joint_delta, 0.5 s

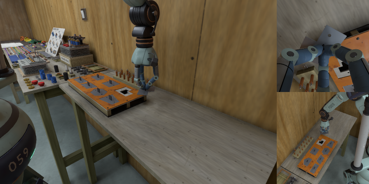R joints -35 33 107 -8 34 -124, 379 277 50, 1 0 -100, -97 25 -1, 0, tips 0 -8 145, 5 4 145, -5 4 144. Torso joints 279. Base. Camera 343 -292 289, 2 91 -42, 100 -3 -2

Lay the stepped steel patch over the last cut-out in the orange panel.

R419492543482475225535t501529478i471478470m526478474
